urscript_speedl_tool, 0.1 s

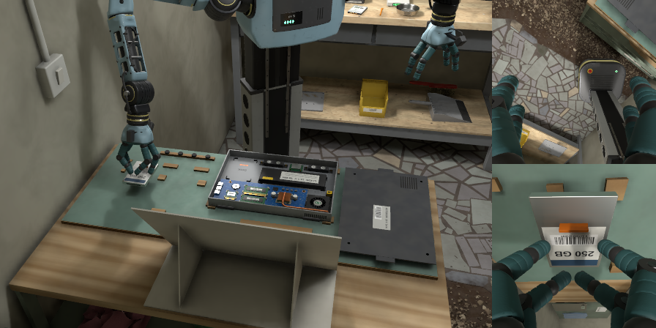R -335 846 1101, -10 93 -36, 97 0 -25, 48, tips 18 -32 131, 19 32 131, -19 8 126, -19 -11 127. L 507 636 1265, 0 100 0, -93 0 -36, 112, tips 19 66 131, 19 -66 131, -19 -66 131, -19 66 131. Base. Camera 925, -2 60 80, 100 3 0

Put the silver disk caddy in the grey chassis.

speedl(in_tool([0.068, 0.223, -0.050, 0.00, 0.00, 0.00]), a=5) # right
rq_move(178) # right
set_thumb([0.000, 0.000, 0.000]) # right
set_index([0.000, 0.000, 0.000]) # right
set_middle([0.000, 0.000, 0.000]) # right
set_ring([0.000, 0.000, 0.000]) # right
speedl(in_tool([0.000, 0.000, 0.000, 0.00, 0.00, 0.00]), a=5) # left
rq_move(0) # left
set_thumb([0.000, 0.000, 0.000]) # left
set_index([0.000, 0.000, 0.000]) # left
set_middle([0.000, 0.000, 0.000]) # left
set_ring([0.000, 0.000, 0.000]) # left
set_base([0.000, 0.000, 0.00])
